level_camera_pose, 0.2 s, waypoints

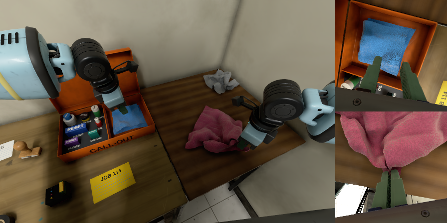R 244 440 244, -4 100 3, 67 0 74, 3. L -155 376 355, 7 97 24, 42 19 -89, 31. Base. Head -6 49. Camera 1306, 0 75 66, 100 0 0
R561610311496600503567500574003 L461594339507597524542519411031 B500500500 E500500

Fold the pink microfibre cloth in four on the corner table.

L472594335511597522545515412031
